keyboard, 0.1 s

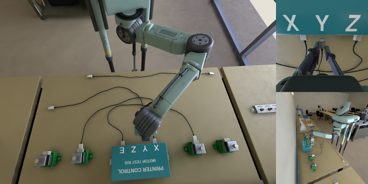R 35 652 82, 0 100 -1, -100 0 -7, 16. Base. Camera 711, 1 91 41, 100 -1 0

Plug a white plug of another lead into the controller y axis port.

> a1 s1 x16
